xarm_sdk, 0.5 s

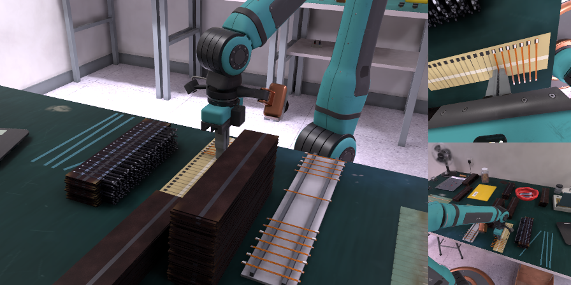R 400 -183 16, 0 0 -100, -100 6 0, 2. Camera 1165 100 470, -82 -33 -47, -37 93 1
arm.set_servo_cartesian([399.9, -183.4, 15.6, -179.9, 0.2, -93.2])
arm.set_gripper_position(16)

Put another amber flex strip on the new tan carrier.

arm.set_servo_cartesian([400.0, -183.3, 15.6, -179.9, 0.2, -93.2])
arm.set_gripper_position(132)
